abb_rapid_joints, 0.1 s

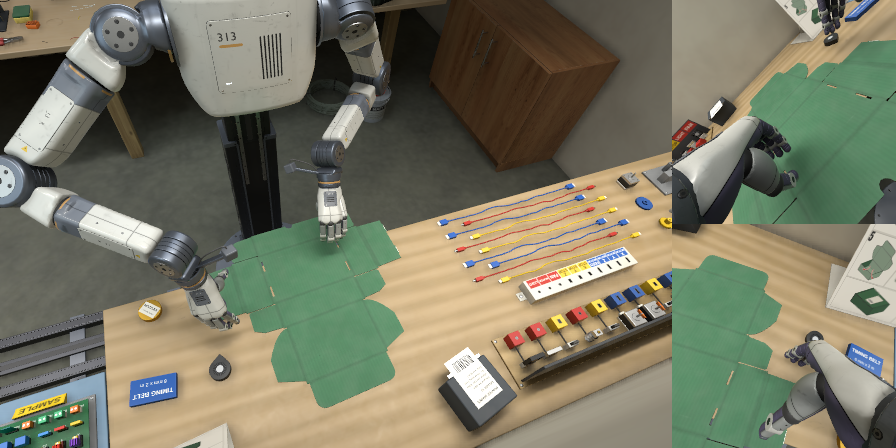R joints 33 53 -65 109 51 -61 68, 417 -172 106, -41 34 -85, 88 -8 -46, 96, tips 15 -12 123, 21 106 124, 4 106 125, -13 107 122, -28 104 102. L joints -28 29 -35 126 -20 -53 40, 284 118 65, 7 -2 -100, -97 23 -7, 28, tips 15 -24 124, 21 -67 126, 4 -67 125, -12 -69 122, -28 -75 109. Torso joints 847. Base. Camera 874 -139 1002, -52 26 -81, 35 93 7
T_ROB_R: MoveAbsJ [33.4,52.6,-65.5,109.0,50.5,-61.3,68.0], vmax, fine, tool0;
T_ROB_R: g_MoveTo 96.0;
T_ROB_R: Set_thumb [15.0,-12.3,123.0];
T_ROB_R: Set_index [20.7,106.2,124.0];
T_ROB_R: Set_middle [4.4,106.4,125.2];
T_ROB_R: Set_ring [-12.5,106.7,121.6];
T_ROB_R: Set_little [-28.1,104.4,102.2];
T_ROB_L: MoveAbsJ [-27.8,28.9,-35.3,125.7,-20.3,-52.6,39.9], vmax, fine, tool0;
T_ROB_L: g_MoveTo 28.3;
T_ROB_L: Set_thumb [15.1,-23.5,124.5];
T_ROB_L: Set_index [21.0,-66.6,125.7];
T_ROB_L: Set_middle [3.9,-66.9,125.5];
T_ROB_L: Set_ring [-12.4,-68.6,121.7];
T_ROB_L: Set_little [-27.5,-75.4,108.9];
Set_torso [846.5];
Set_base [0.0,0.0,0.0];

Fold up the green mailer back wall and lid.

T_ROB_R: MoveAbsJ [33.1,53.9,-62.2,104.8,62.9,-57.4,65.0], vmax, fine, tool0;
T_ROB_R: Set_thumb [14.9,-12.0,123.1];
T_ROB_R: Set_index [21.1,105.6,124.2];
T_ROB_R: Set_middle [4.4,105.5,125.4];
T_ROB_R: Set_ring [-12.6,106.7,121.6];
T_ROB_L: MoveAbsJ [-32.0,22.7,-39.2,121.4,-32.4,-46.4,41.5], vmax, fine, tool0;
T_ROB_L: g_MoveTo 10.9;
T_ROB_L: Set_thumb [15.1,-33.5,124.5];
T_ROB_L: Set_index [21.0,-58.2,125.6];
T_ROB_L: Set_middle [3.9,-59.1,125.4];
T_ROB_L: Set_ring [-12.4,-60.3,121.7];
T_ROB_L: Set_little [-27.5,-62.5,108.9];
Set_base [0.0,-0.3,0.0];
